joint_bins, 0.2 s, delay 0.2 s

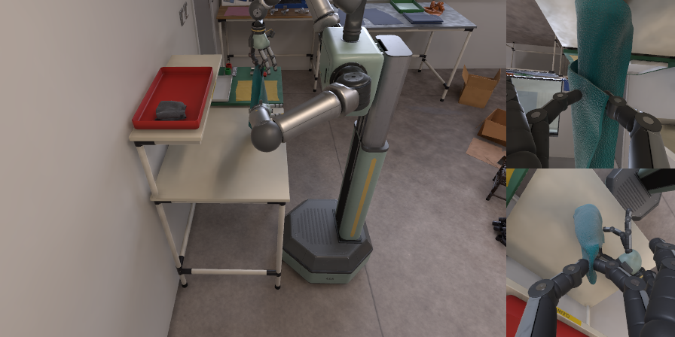R joints 153 33 -123 125 -67 45 36, 403 -163 399, 0 -1 -100, -76 64 -1, 0, tips 0 -10 144, 23 78 145, 0 8 146, -23 78 145. L joints 82 36 -111 122 -10 -4 -19, 392 -122 187, 0 -88 -47, 100 1 -1, 21, tips 0 20 145, 23 -98 133, 0 -19 146, -23 -98 134. Torso joints 768. Base. Camera 366 1243 1039, 4 -74 -67, -100 -3 -2

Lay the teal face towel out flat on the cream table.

128 128 128 128 128 128 128 0 128 128 128 128 128 128 128 128 128 128 128 128 128 128 128 129 128 127 129 17 128 127 128 128 128 128 128 130 128 128 128 128 128 128 128 128
